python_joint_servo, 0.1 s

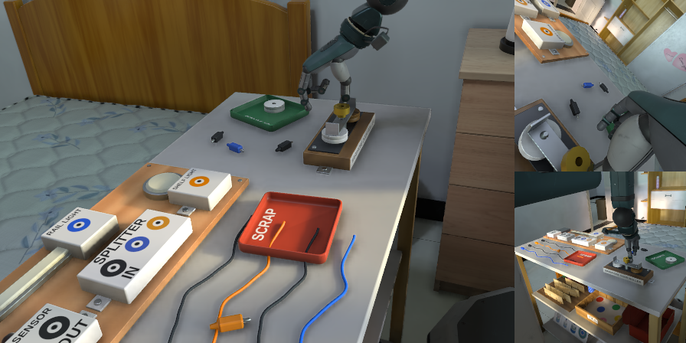R joints -3 77 104 -37 0, 543 38 77, 0 0 -100, 100 5 0, 34, tips 6 11 124, 15 77 125, 6 44 75. Torso joints 936. Camera 391 923 447, 28 -82 -50, -96 -28 -8
arm.servo_j([-0.049, 1.340, 1.812, -0.651, 0.001])
arm.gripper.move(0.034)
arm.move_thumb(0.006, 0.011, 0.124)
arm.move_index(0.015, 0.077, 0.125)
arm.move_middle(0.006, 0.044, 0.075)
torso.move(0.936)

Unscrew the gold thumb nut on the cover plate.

arm.servo_j([-0.083, 1.342, 1.798, -0.650, 0.002])
arm.gripper.move(0.027)
arm.move_thumb(0.017, 0.019, 0.124)
